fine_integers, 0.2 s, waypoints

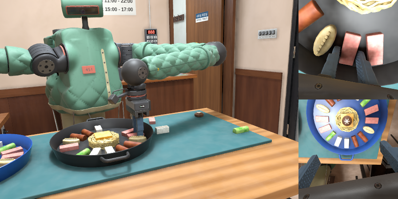R 535 -569 291, 0 0 -100, 0 -100 0, 110. L 685 -98 30, 0 0 -100, -97 25 0, 30. Base. Camera 1332 -498 313, -80 56 -22, 58 81 -5
53471,-56924,29065,-31412,-2,27,11000,68463,-9751,2953,-19189,24860,-45,3012,0,0,0

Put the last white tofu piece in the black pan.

53466,-56920,29069,-31420,-2,30,11000,68489,-9756,3527,-19191,24861,-41,3912,1,3,-1
